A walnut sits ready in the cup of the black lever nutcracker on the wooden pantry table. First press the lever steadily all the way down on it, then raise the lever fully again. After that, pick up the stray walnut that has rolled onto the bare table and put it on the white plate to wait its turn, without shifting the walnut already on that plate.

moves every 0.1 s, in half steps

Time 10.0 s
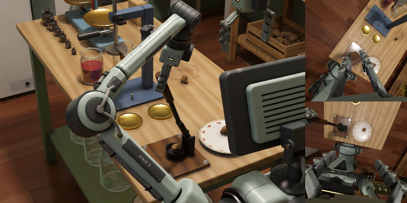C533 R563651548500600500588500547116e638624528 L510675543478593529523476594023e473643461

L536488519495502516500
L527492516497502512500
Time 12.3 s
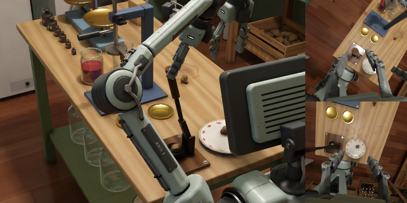C533 R556671578493599512588500547076e637635546 L518660543470592526526482595060e485635466

R476554584515500507500e496524528 L476448444
R476554586513500507500e494524529 L468470448
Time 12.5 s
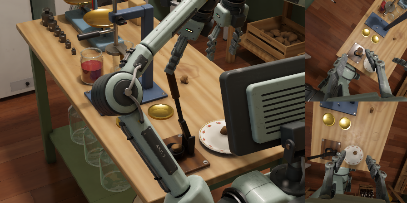C533 R553677587491598517588500548061e636638549 L515654536470592526526482595060e484634461

R478556588513500509500e492524529 L471490462
R478556588515500509500e492526529 L482500479
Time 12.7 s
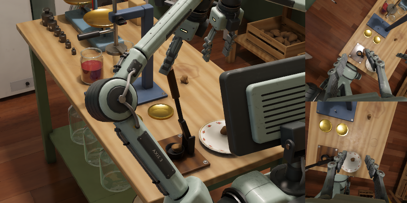C533 R551683597488597521588500548061e635640552 L512653532470592527526481595060e481635457

R480556588515500507500e488528529
R478554588513500507500e484528529
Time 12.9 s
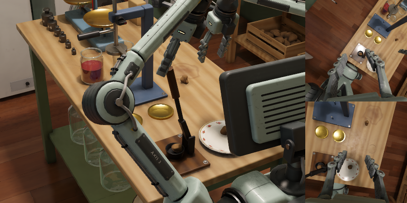C533 R549687604486596525588500548061e634644556 L511653531470592527526481595060e481635456

R478554588513500507500e482528527
R478554586515500507500
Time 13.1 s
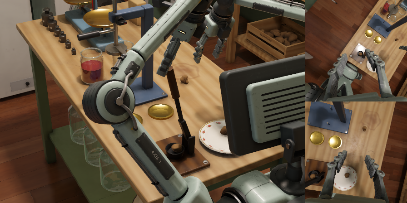C533 R546695616484594530588500548061e631647559 L511653531469592526526482595060e481635457

R478554586515500509500
R478554588515500509500e483550537
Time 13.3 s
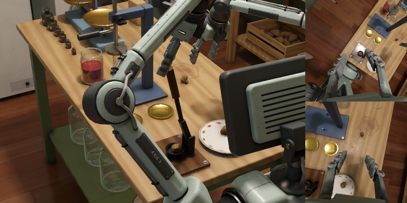C533 R544701626481592534588500548061e629651562 L511653531469592526526482595060e481635457

R478556588515500507500
R478560582513500507500
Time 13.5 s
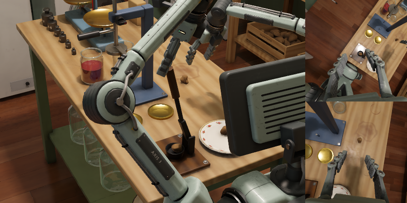C533 R541708635479590539588500548061e626657567 L511653531469592526526482595060e481635457

R479562574510500505500
R484560559508500503500
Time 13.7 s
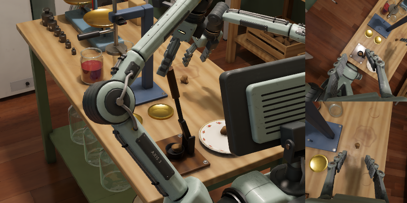C533 R539715643477588542588500548061e623662570 L511653531469592526526482595060e481635457

R487558541506500504500
R490548525e487520509
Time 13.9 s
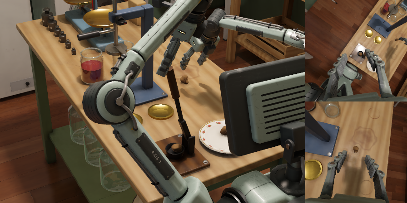C533 R538721648476587543588500548061e621667572 L511653531469592526526482595060e481635457

R493534513
R496516504
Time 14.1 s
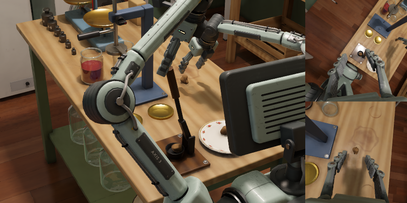C533 R537725650476587544588500548061e620668572 L511653531469592526526482595060e481635457

hold
hold
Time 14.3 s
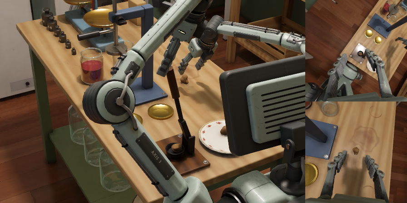C533 R537726650476587544588500548061e620668572 L511653531469592526526482595060e481635457

R497514508
R493530515
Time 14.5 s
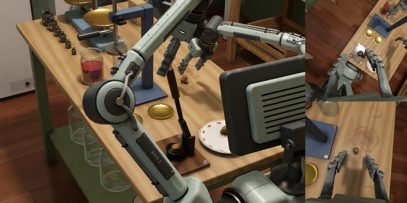C533 R536727651476586544588500548061e619669573 L511653531469592526526482595060e481635457

R489544519
R488544523
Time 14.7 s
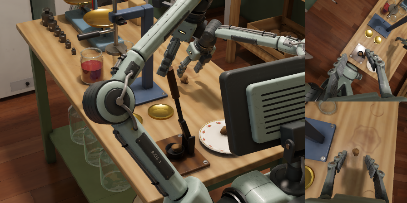C533 R535732653476587544588500548061e617672574 L511653531469592526526482595060e481635457

R490540521
R491532517
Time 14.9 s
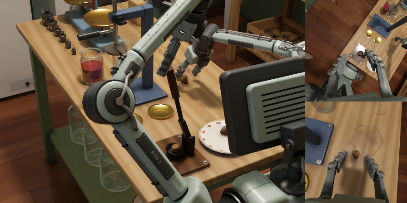C533 R534736655476587544588500548061e614676575 L511653531469592526526482595060e481635457

R495522510
R497514508
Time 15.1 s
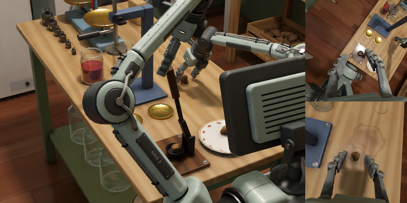C533 R533739656476587544588500548061e613678575 L511653531469592526526482595060e481635457

R498508504
hold
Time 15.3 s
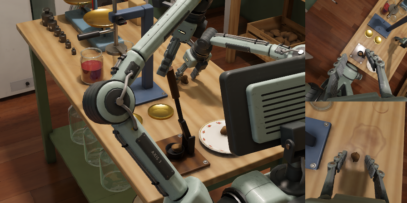C533 R533740657476587544588500548061e612679575 L511653531469592526526482595060e481635457

hold
hold
R500500500500502500460
